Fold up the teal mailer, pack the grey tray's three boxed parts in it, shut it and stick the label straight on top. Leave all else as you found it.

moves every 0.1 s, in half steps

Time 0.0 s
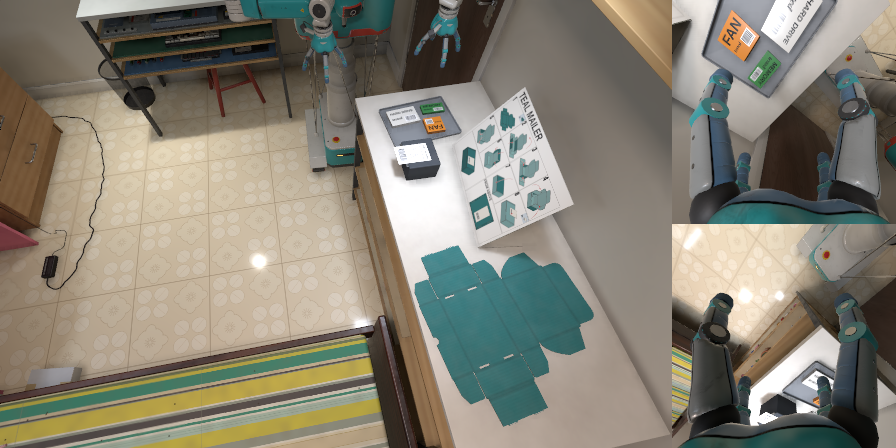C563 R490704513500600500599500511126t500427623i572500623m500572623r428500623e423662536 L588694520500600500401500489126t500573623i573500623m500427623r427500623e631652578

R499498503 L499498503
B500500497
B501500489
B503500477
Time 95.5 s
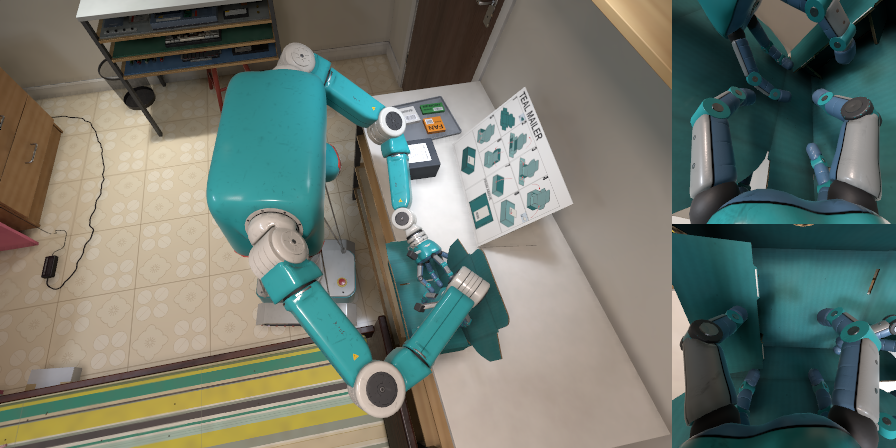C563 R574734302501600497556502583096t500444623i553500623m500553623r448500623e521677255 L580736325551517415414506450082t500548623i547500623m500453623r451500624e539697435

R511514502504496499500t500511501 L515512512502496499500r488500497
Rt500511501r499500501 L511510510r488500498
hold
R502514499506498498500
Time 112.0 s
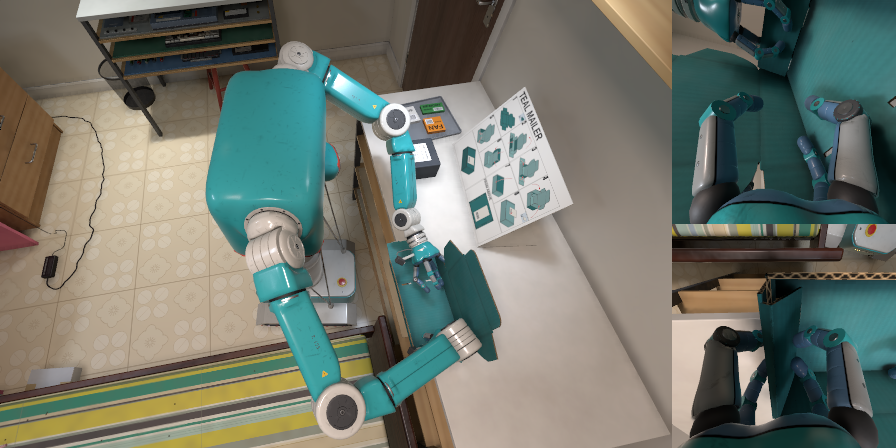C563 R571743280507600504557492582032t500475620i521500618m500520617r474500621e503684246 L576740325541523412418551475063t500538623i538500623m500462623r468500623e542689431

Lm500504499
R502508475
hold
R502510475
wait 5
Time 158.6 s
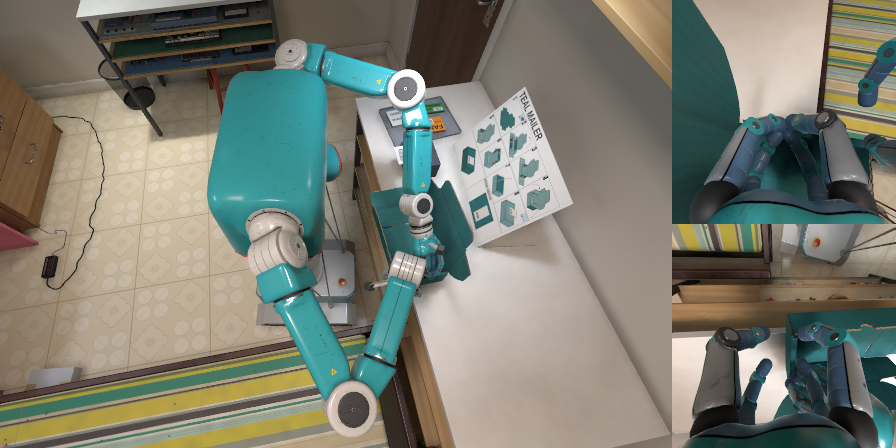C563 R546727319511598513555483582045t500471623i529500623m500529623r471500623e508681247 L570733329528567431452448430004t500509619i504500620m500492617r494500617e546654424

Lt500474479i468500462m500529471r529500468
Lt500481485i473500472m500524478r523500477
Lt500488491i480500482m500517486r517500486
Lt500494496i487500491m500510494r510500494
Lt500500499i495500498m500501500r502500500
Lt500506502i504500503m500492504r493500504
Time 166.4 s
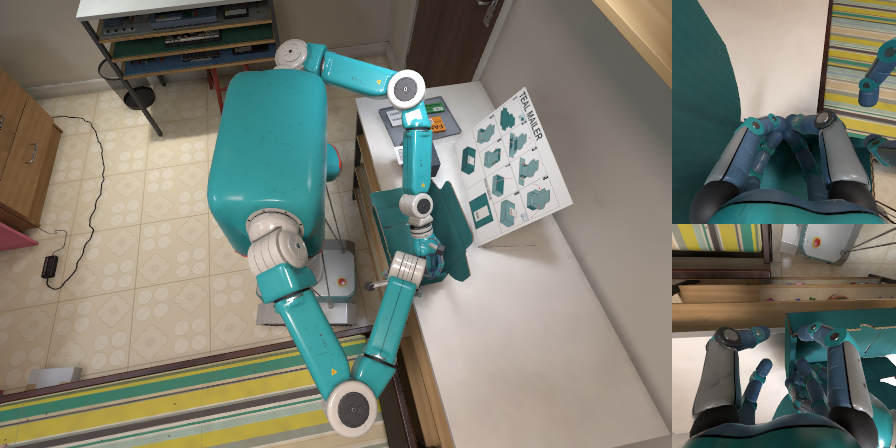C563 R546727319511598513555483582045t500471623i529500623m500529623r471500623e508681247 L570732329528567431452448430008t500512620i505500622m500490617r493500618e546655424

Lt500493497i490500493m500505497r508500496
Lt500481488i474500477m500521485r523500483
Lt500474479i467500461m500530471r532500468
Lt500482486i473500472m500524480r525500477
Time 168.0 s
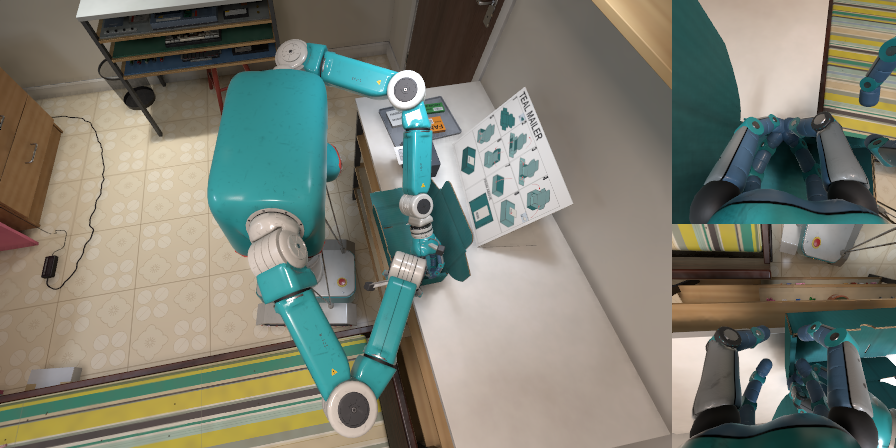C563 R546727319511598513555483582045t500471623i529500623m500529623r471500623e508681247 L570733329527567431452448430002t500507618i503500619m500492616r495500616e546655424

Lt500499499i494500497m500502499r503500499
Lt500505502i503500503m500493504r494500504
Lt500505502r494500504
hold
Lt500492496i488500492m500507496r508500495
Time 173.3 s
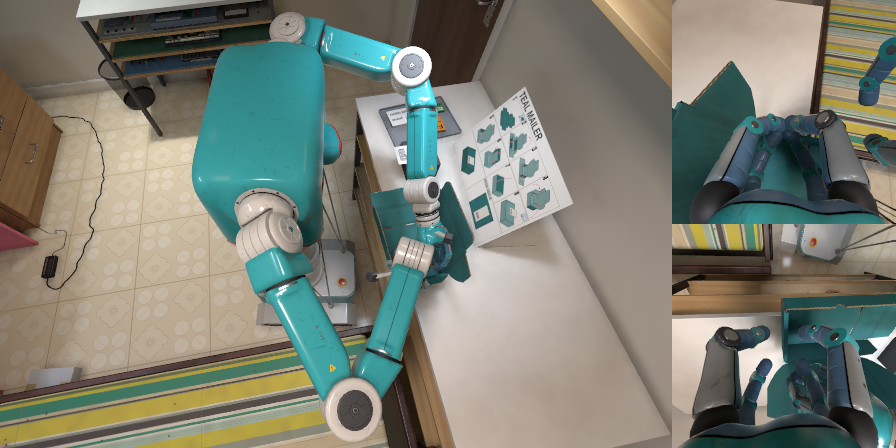C563 R546709319512598513555483582045t500471623i529500623m500529623r471500623e507662248 L569715329527567431452448430009t500511619i505500621m500489619r493500619e547643428

hold
Lt500494498i491500495m500508496r508500496
Lt500481489i475500479m500525482r525500481
Lt500473480i466500463m500534467r535500466 B498500500
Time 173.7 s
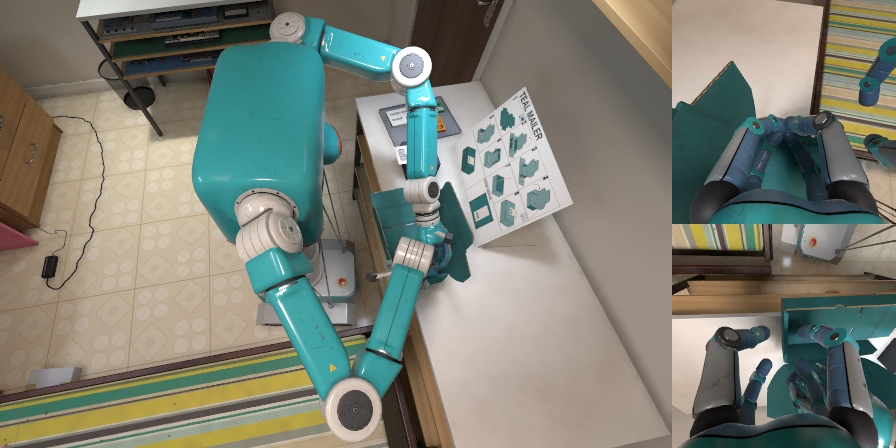C563 R546709319512598513555483582045t500471623i529500623m500529623r471500623e507662248 L570715329527567431452448430003t500508618i503500620m500492618r495500618e547643428

Lt500479484i470500469m500528475r529500473 B489500500
Lt500486489i477500479m500521483r522500482 B476500500
R490494499500500500500 Lt500492494i484500488m500513491r514500490 B468500499
Lt500498498i492500495m500505497r506500497 B470500499
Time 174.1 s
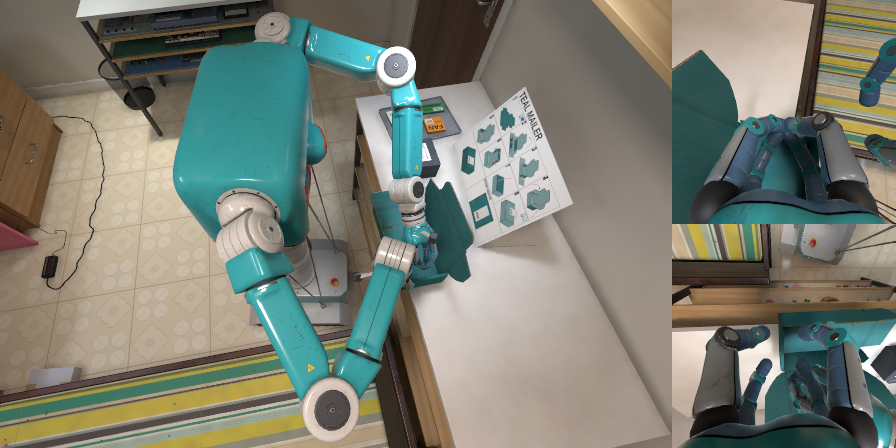C563 R535709319512598513555483582045t500471623i529500623m500529623r471500623e499662248 L558714329528567431451448430002t500508618i503500620m500492618r495500617e538643428

Lt500504501i501500501m500496502r497500502 B481500499
Lt500505502i503500502m500494503r496500503
R508502502 Lm500496502
Lt500495498i491500495m500508496r508500496
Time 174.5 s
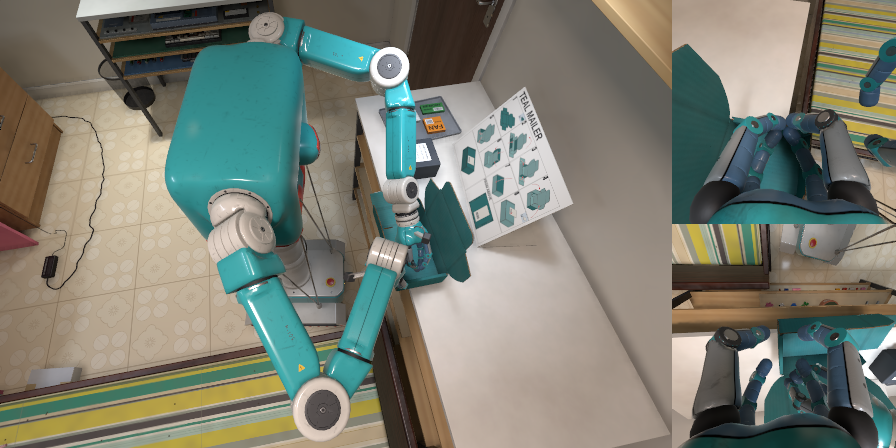C563 R533710319511599513555483582045t500471623i529500623m500529623r471500623e494662248 L557715329527567431452447430012t500512620i506500621m500487620r492500620e533643428

Lt500482489i475500479m500525482r525500481
Lt500474479i466500462m500534467r534500464
Lt500479483i470500468m500528474r529500470
Lt500486490i476500479m500521484r522500481
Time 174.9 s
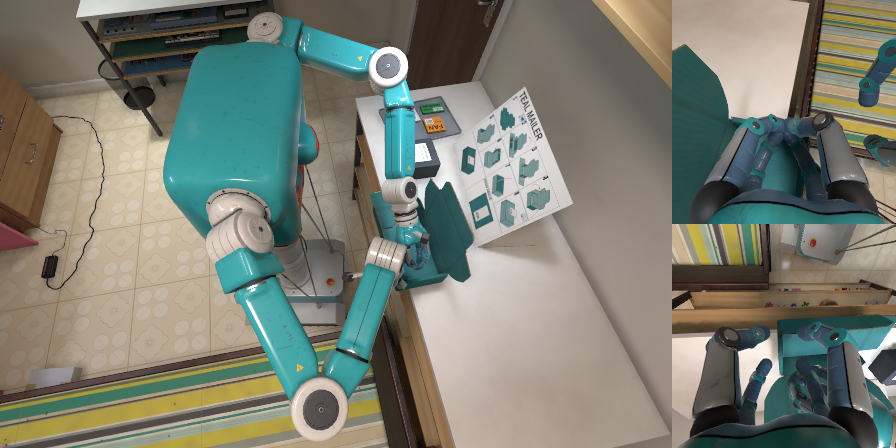C563 R533710319511599513555483582045t500471623i529500623m500529623r471500623e494662248 L556715329527567431452448430000t500507617i503500619m500493617r496500618e533643428

Lt500492495i484500487m500513491r514500489
Lt500498499i492500495m500505497r506500496
Lt500505502i502500501m500496502r497500501
Lt500505502i503500502m500494503r496500502
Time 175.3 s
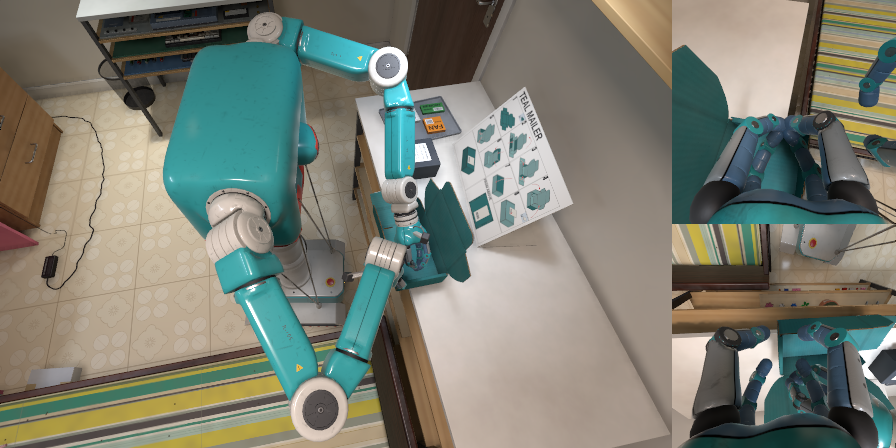C563 R533709319512598513555483582045t500471623i529500623m500529623r471500623e494662248 L556715329527567431452448430007t500511619i505500621m500490619r493500619e533643428

Lm500496502
Lt500493496i489500493m500509495r510500494
Lt500481487i473500477m500526480r526500479
Lt500474479i466500462m500534467r533500465
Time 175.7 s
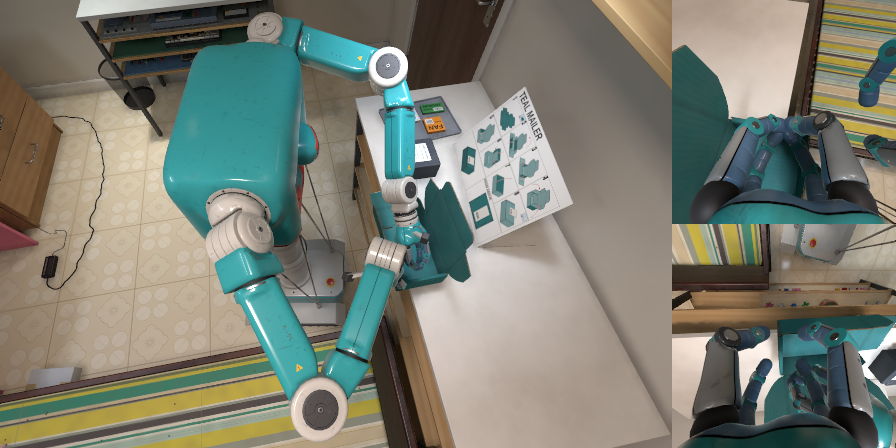C563 R533709319512598513555483582045t500471623i529500623m500529623r471500623e494662248 L556715329527567431452448430003t500508618i503500620m500492618r495500618e533643428

Lt500480485i471500470m500527476r528500473
Lt500487491i477500480m500520485r521500483
Lt500493495i485500488m500512491r513500490
Lt500499499i493500496m500504498r505500497
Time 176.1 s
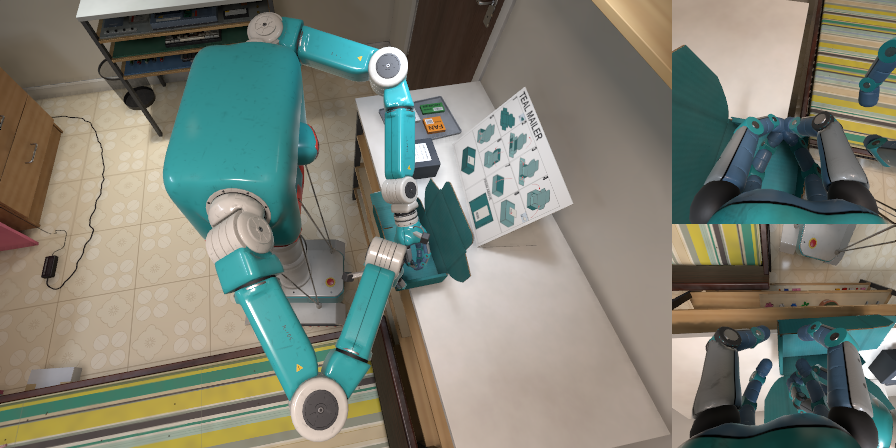C563 R533709319512598513555483582045t500471623i529500623m500529623r471500623e494662248 L556715329527567431452448430001t500507618i504500620m500492618r495500618e533643428

Lt500505502i502500502m500495503r496500503
Lt500505502i503500502m500495503r495500503
Li502500501
Lt500493497i489500493m500510495r510500494
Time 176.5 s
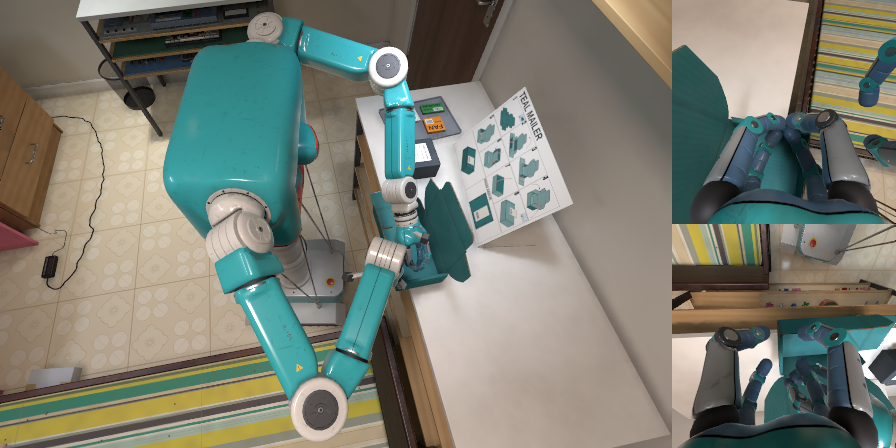C563 R533709319512598513555483582045t500471623i529500623m500529623r471500623e494662248 L556715329527567431452448430011t500512620i506500621m500488620r491500620e533643428

Lt500481488i473500477m500526480r527500479
Lt500474479i466500462m500534466r534500464
Lt500480484i471500469m500528474r528500472
Lt500487490i477500479m500520484r521500482
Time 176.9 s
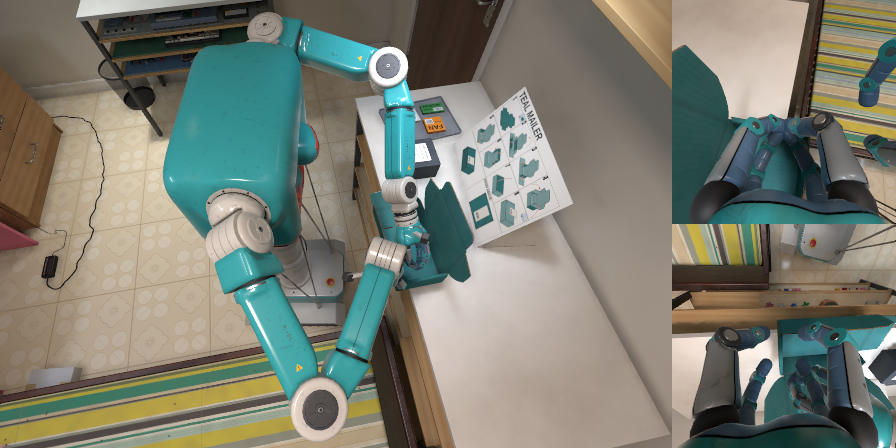C563 R533709319512598513555483582045t500471623i529500623m500529623r471500623e494662248 L556715329527567431452448430000t500507617i503500619m500493618r496500618e533643428

Lt500493495i485500488m500512491r513500490
Lt500499499i493500496m500504498r505500497
Lt500505502i502500502m500495503r496500502
Lt500505502i503500502m500495502r496500502
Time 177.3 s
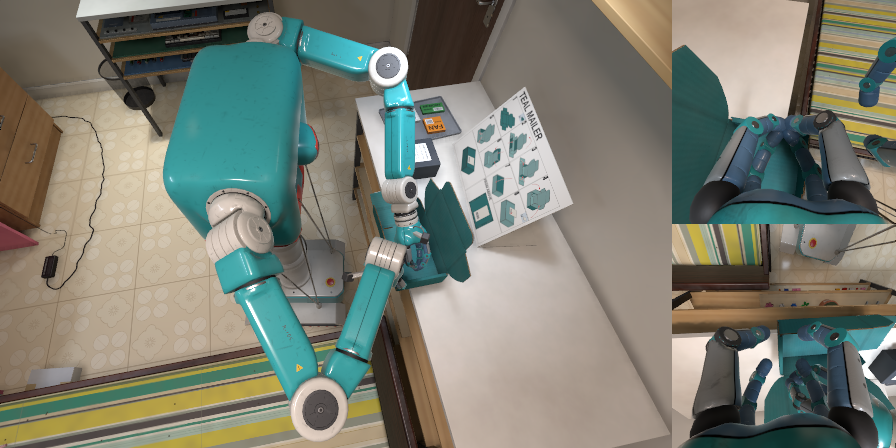C563 R533709319512598513555483582045t500471623i529500623m500529623r471500623e494662248 L556715329527567431452448430008t500511619i505500621m500489620r493500619e533643428

hold
Lt500494497i491500494m500508495r508500495
Lt500482489i475500479m500525482r525500481
Lt500474480i466500463m500534468r534500466
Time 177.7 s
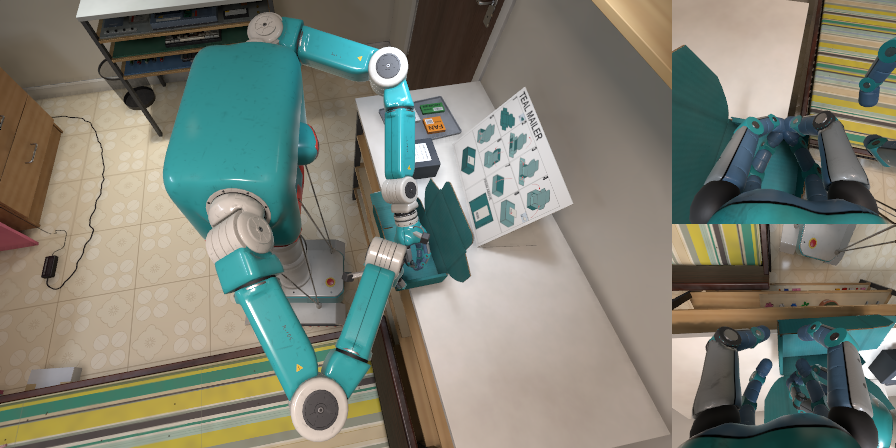C563 R533709319512598513555483582045t500471623i529500623m500529623r471500623e494662248 L556715329527567431452448430001t500507618i503500619m500493617r495500618e533643428

Lt500480484i470500469m500528475r529500472
Lt500486490i476500479m500521484r521500482
Lt500492495i484500488m500513491r514500490
Lt500499498i492500495m500505497r506500496
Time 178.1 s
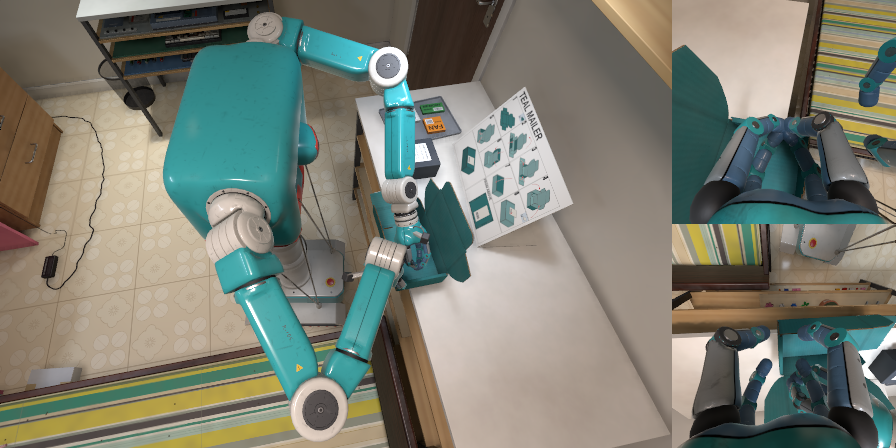C563 R533709319512598513555483582045t500471623i529500623m500529623r471500623e494662248 L556715329527567431452448430002t500508618i504500620m500492618r495500618e533643428

Lt500505502i501500501m500496502r497500502
Lt500505502i503500502m500495503r495500503
Lm500496502r496500502
Lt500494498i492500495m500507496r508500496
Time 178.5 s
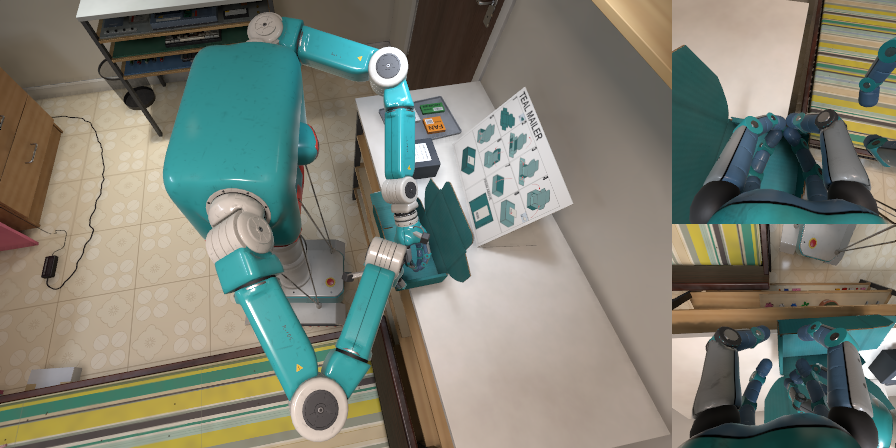C563 R533709319512598513555483582045t500471623i529500623m500529623r471500623e494662248 L556715329527567431452448430011t500513620i506500621m500488620r491500620e533643428

Lt500482489i475500479m500524482r525500481
Lt500474479i467500462m500533467r534500465
Lt500480484i471500469m500527475r529500472
Lt500486490i477500480m500520484r522500482
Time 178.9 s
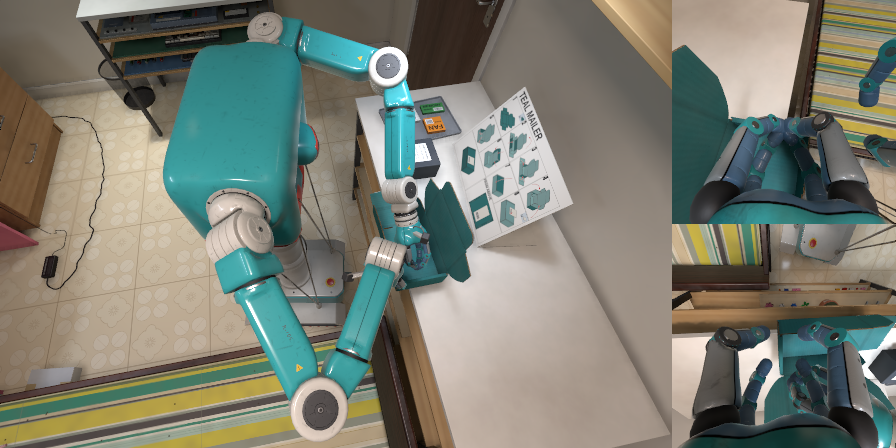C563 R533709319512598513555483582045t500471623i529500623m500529623r471500623e494662248 L556715329527567431452448430000t500507618i503500619m500493617r496500618e533643428

Lt500492494i485500488m500513491r515500489
Lt500498498i493500495m500504497r506500496
Lt500505502i502500502m500495503r497500502
Lt500505502i504500502m500494503r496500502
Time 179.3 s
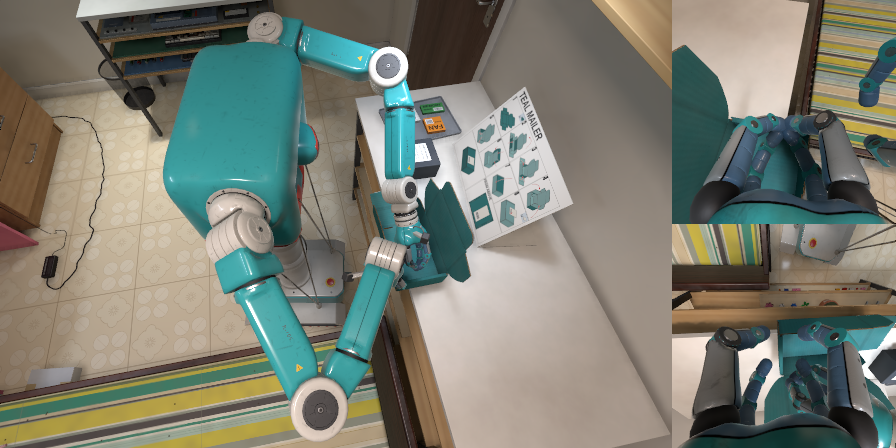C563 R533709319512598513555483582045t500471623i529500623m500529623r471500623e494662248 L556715329527567431452448430008t500511619i505500621m500489619r493500619e533643428

Li503500502
Lt500496498i493500496m500506497r506500497
Lt500483490i476500481m500524484r523500483
Lt500474481i466500464m500534469r534500467
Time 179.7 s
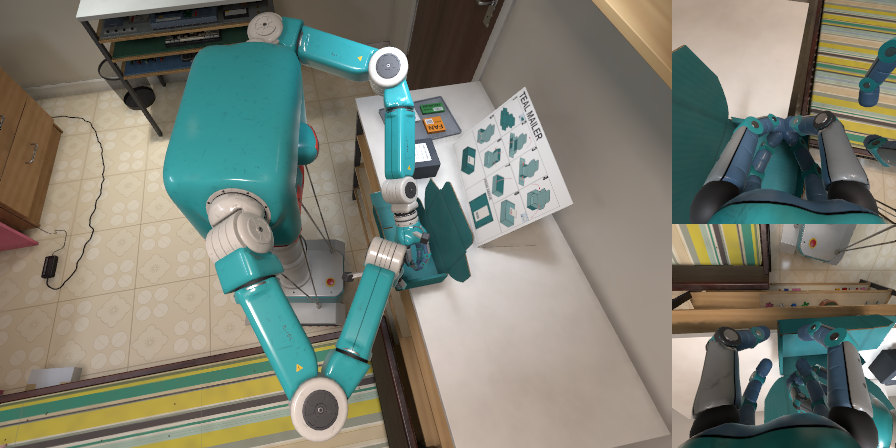C563 R533709319512598513555483582045t500471623i529500623m500529623r471500623e494662248 L556715329527567431452448430003t500509618i504500620m500492618r495500618e533643428

Lt500478484i469500468m500529474r530500471
Lt500485490i475500478m500522483r523500481
Lt500491493i482500486m500514490r515500488
Lt500497497i491500494m500506496r507500495
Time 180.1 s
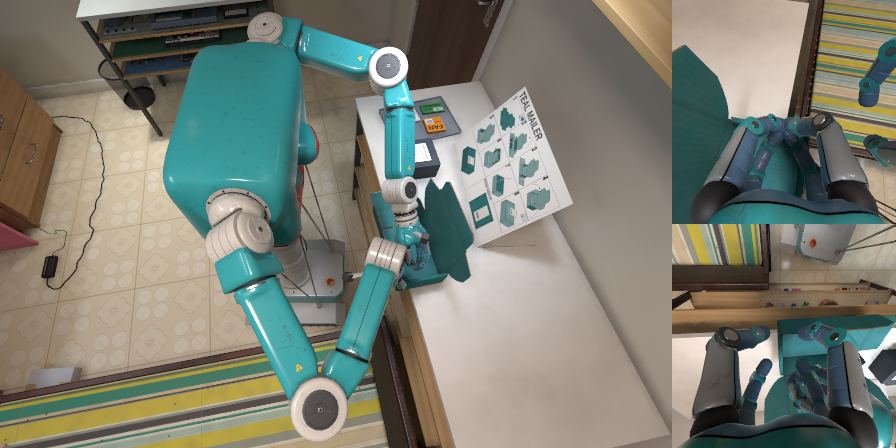C563 R533709319512598513555483582045t500471623i529500623m500529623r471500623e494662248 L556715329527567431452448430002t500508618i504500620m500492618r495500618e533643428

Lt500504501i500500501m500497502r498500501
Lt500505502i502500502m500495503r496500502
hold
Lt500494498i492500495m500507496r508500496
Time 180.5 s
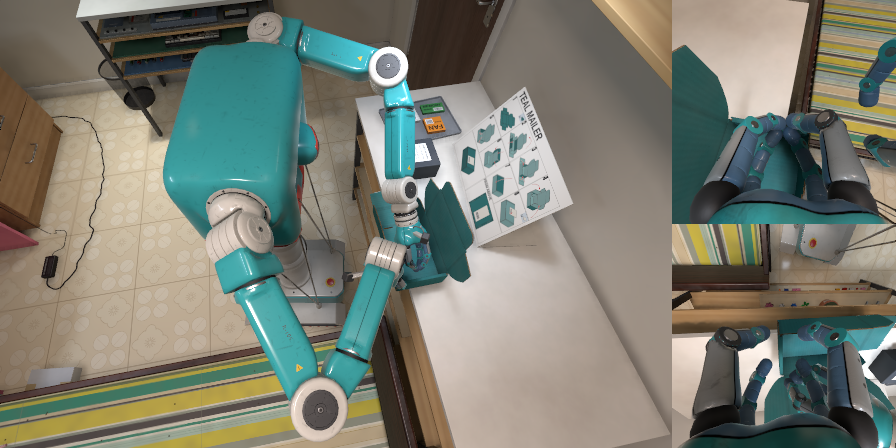C563 R533709319512598513555483582045t500471623i529500623m500529623r471500623e494662248 L556715329527567431452448430011t500512620i506500621m500488620r492500620e533643428

Lt500482489i475500479m500524482r524500482
Lt500474479i467500462m500534466r534500465
Lt500480484i471500470m500527475r528500473
Lt500487491i478500481m500519485r521500483
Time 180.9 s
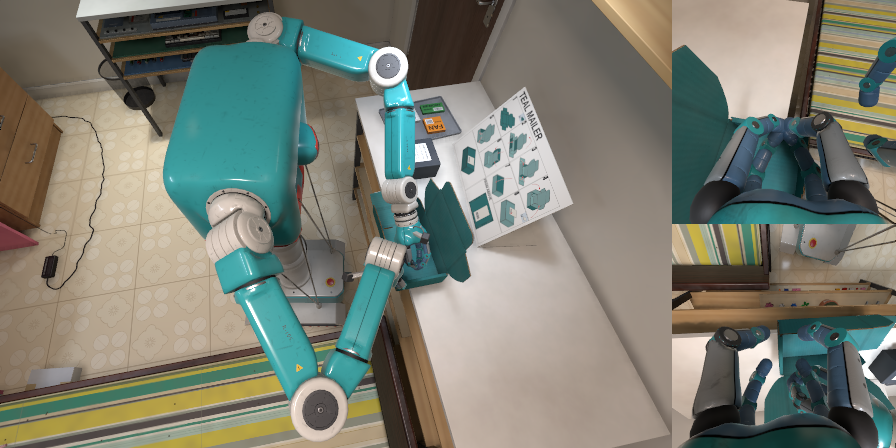C563 R533709319512598513555483582045t500471623i529500623m500529623r471500623e494662248 L556715329527567431452448430001t500507618i503500619m500493617r496500618e533643428

Lt500493495i486500489m500511492r513500490
Lt500499499i495500496m500503498r504500497
Lt500505502i503500502m500494503r495500502
Li503500502
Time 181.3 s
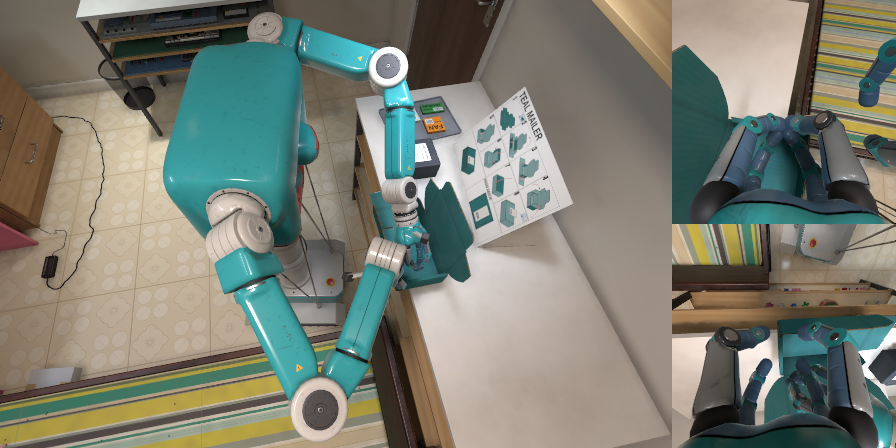C563 R533709319512598513555483582045t500471623i529500623m500529623r471500623e494662248 L556715329527567431452448430008t500511620i506500621m500489619r493500619e533643428

Lr497500502
Lt500492496i488500492m500512494r512500494
Lt500480487i472500476m500528479r528500478
Lt500474480i466500463m500534467r534500465
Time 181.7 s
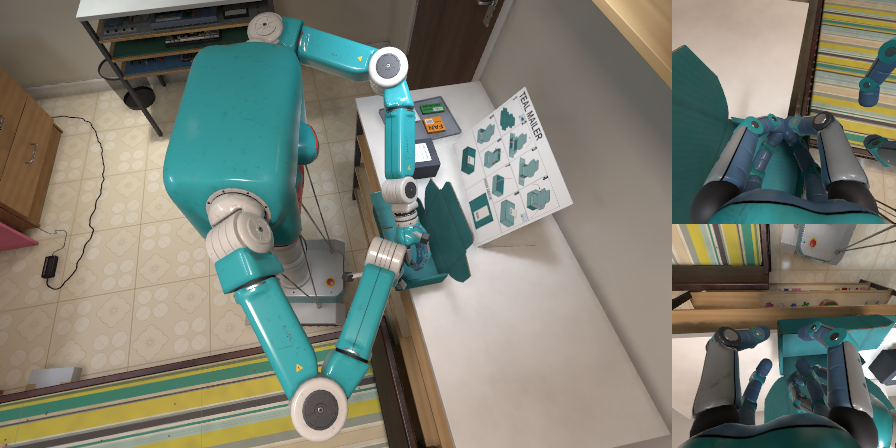C563 R533709319512598513555483582045t500471623i529500623m500529623r471500623e494662248 L556715329527567431452448430001t500507618i504500619m500493618r496500618e533643428

Lt500481485i471500471m500527476r528500473
Lt500487490i478500480m500519484r521500482
Lt500493495i485500489m500511492r513500490
Lt500499499i494500496m500503498r504500497
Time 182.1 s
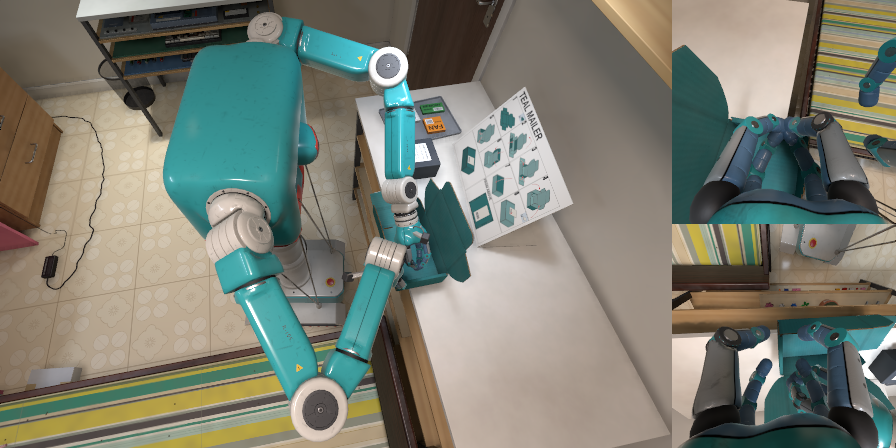C563 R533709319512598513555483582045t500471623i529500623m500529623r471500623e494662248 L556715329527567431452448430001t500507618i504500619m500493618r495500618e533643428

Lt500505502i503500502m500494503r495500502
Lt500505502
Lt500503501
Lt500493496i489500493m500510494r510500494
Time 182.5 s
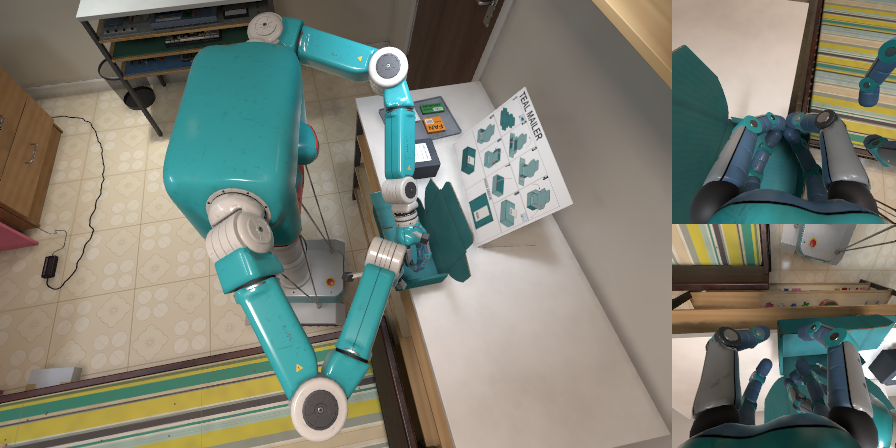C563 R533709319512598513555483582045t500471623i529500623m500529623r471500623e494662248 L556715329527567431452448430011t500512620i506500621m500487620r491500620e533643428

Lt500480487i473500477m500526480r527500479
Lt500474479i466500463m500534467r534500465
Lt500480484i471500470m500527475r528500473
Lt500487490i477500480m500520484r521500482
Lt500493495i484500489m500512492r514500491
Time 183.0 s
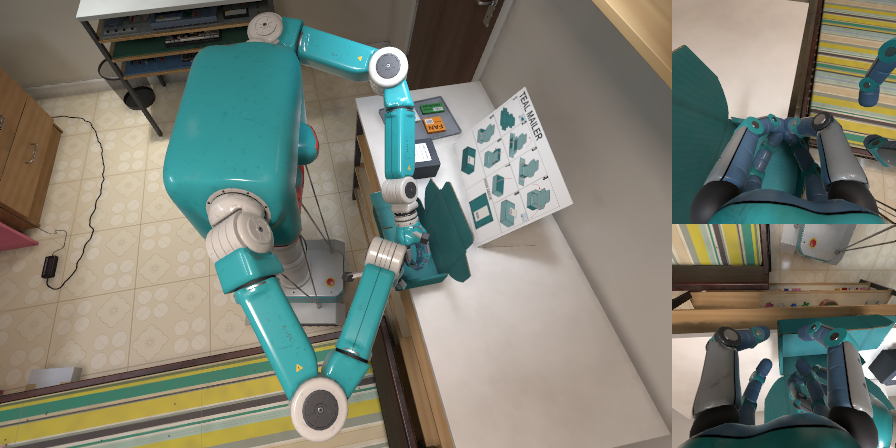C563 R533709319512598513555483582045t500471623i529500623m500529623r471500623e494662248 L556715329527567431452448430001t500508618i504500619m500493618r495500618e533643428

Lt500499499i493500496m500504498r505500497
Lt500505502i502500502m500495503r496500502
Li503500502m500495503r496500502
hold
Lt500493497i489500493m500510495r510500495
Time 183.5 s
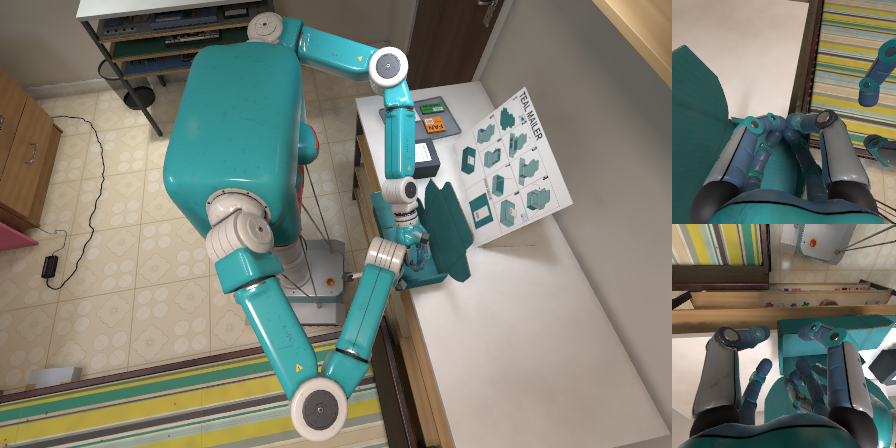C563 R533709319512598513555483582045t500471623i529500623m500529623r471500623e494662248 L556715329527567431452448430011t500512620i506500621m500488621r492500620e533643428

Lt500481488i473500477m500526480r526500480
Lt500474479i466500462m500534466r534500465
Lt500481485i471500470m500527475r528500473
Lt500487490i477500480m500519484r521500482
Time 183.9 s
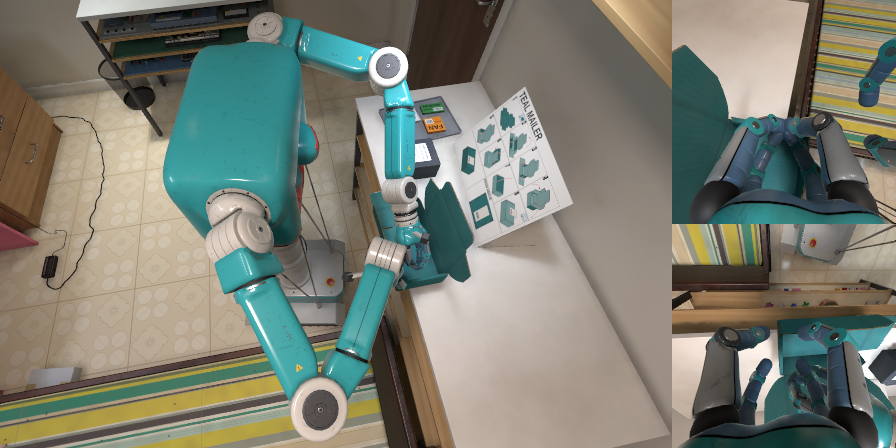C563 R533709319512598513555483582045t500471623i529500623m500529623r471500623e494662248 L556715329527567431452448430001t500507618i503500620m500493618r496500618e533643428

Lt500493495i485500489m500512492r513500490
Lt500500499i493500496m500503498r504500497
Lt500506502i503500502m500494503r495500502
hold
hold
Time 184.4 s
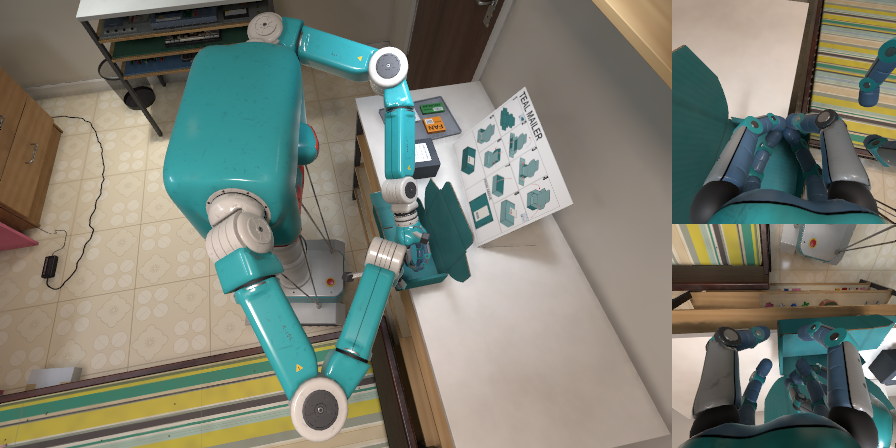C563 R533709319512598513555483582045t500471623i529500623m500529623r471500623e494662248 L556715329527567431452448430011t500513620i506500621m500488620r492500620e533643428

Lt500489495i484500489m500515491r515500491
Lt500477485i470500472m500530475r530500475
Lt500474480i467500463m500533467r533500466
Lt500481485i471500471m500526476r527500474
Lt500488490i478500480m500519485r520500483
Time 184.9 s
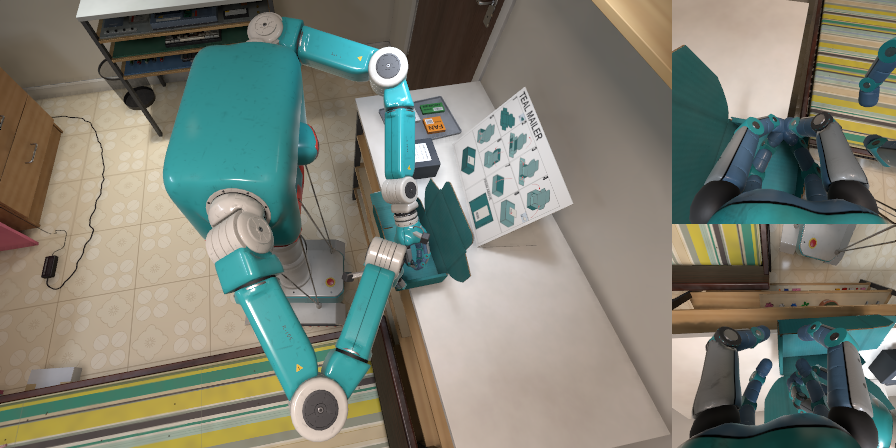C563 R533709319512598513555483582045t500471623i529500623m500529623r471500623e494662248 L556715329527567431452448430001t500507618i503500619m500493618r495500618e533643428

Lt500494495i485500489m500512492r512500491
Lt500500499i494500496m500503498r504500497
Lt500505502i503500502m500494503r495500503
Lt500505502
hold
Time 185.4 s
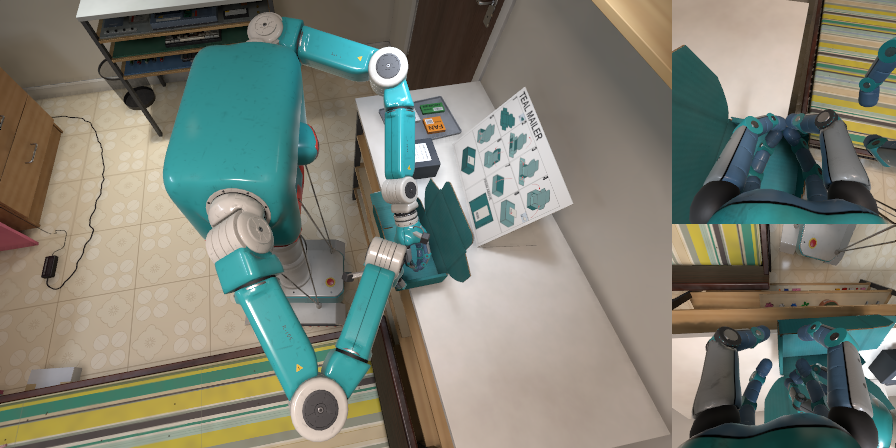C563 R533709319512598513555483582045t500471623i529500623m500529623r471500623e494662248 L556715329527567431452448430011t500513620i506500621m500488620r491500620e533643428

Lt500492496i488500492m500512493r512500493
Lt500479487i472500476m500528479r528500477
Lt500474480i467500463m500534467r534500465
Lt500481485i471500471m500527476r528500473
Lt500488491i478500481m500519485r521500483
